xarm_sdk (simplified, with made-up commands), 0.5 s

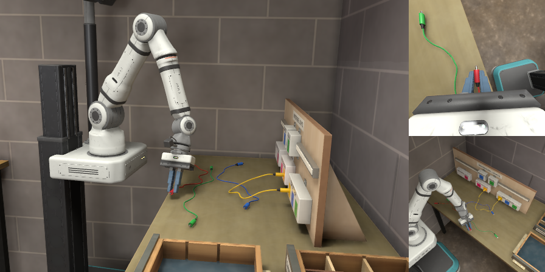R 403 -218 33, -6 -41 -91, -99 16 -1, 12. Base. Camera 729 -1375 476, -18 96 -21, 98 19 2
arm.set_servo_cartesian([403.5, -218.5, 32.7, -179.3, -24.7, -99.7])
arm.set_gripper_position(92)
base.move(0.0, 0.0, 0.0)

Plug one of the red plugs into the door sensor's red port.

arm.set_servo_cartesian([491.9, -158.2, 59.1, -179.9, -20.8, -70.6])
arm.set_gripper_position(2)
base.move(-0.1, 0.0, 0.0)
